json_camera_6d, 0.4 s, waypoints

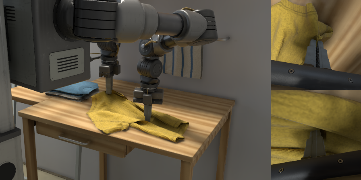R 48 114 1315, -3 95 31, 99 7 -14, 0. L -109 2 1423, -1 94 34, 30 -32 90, 3. Base. Camera 524, 3 -95 -31
{"right": {"position": [0.048, 0.114, 1.315], "rotation": [0.156, -0.298, 0.942, 0.987, 0.074, -0.140], "gripper": 0.000}, "left": {"position": [-0.109, 0.002, 1.423], "rotation": [-0.955, -0.111, 0.276, 0.297, -0.318, 0.901], "gripper": 0.003}, "base": [0.000, 0.000, 0.000]}

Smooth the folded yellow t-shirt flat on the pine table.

{"right": {"position": [0.048, 0.117, 1.315], "rotation": [0.156, -0.297, 0.942, 0.987, 0.075, -0.139], "gripper": 0.000}, "left": {"position": [-0.096, -0.016, 1.437], "rotation": [-0.955, -0.113, 0.275, 0.297, -0.299, 0.907], "gripper": 0.000}, "base": [0.000, 0.000, 0.000]}
